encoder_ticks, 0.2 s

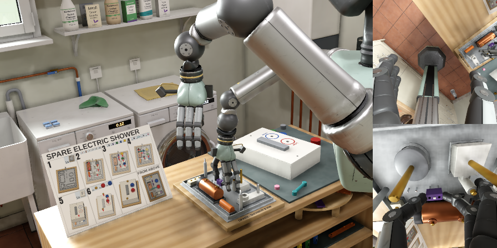R joints 82 69 -111 94 -51 1 -22, 490 -419 65, 12 17 -98, -71 70 3, 26, tips 0 -23 144, 23 78 145, 0 20 146, -23 83 144. L joints 138 3 -117 94 -63 46 -89, 485 -27 438, 0 0 -100, 0 -100 0, 126, tips 0 76 145, 23 -74 147, 0 -74 147, -23 -74 147. Torso joints 909. Base. Camera 232 1002 903, 24 -89 -38, -97 -23 -6
2976,2836,780,3118,1473,2058,1803,26,0,-23,144,23,78,145,0,20,146,-23,83,144,3618,2084,721,3122,1335,2571,1036,126,0,76,145,23,-74,147,0,-74,147,-23,-74,147,909,0,0,2048

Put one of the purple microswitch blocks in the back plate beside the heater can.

2971,2828,778,3116,1474,2047,1807,11,0,-18,143,23,77,145,0,12,144,-23,88,140,3618,2084,721,3122,1335,2571,1036,126,0,76,145,23,-74,147,0,-74,147,-23,-74,147,909,0,0,2048
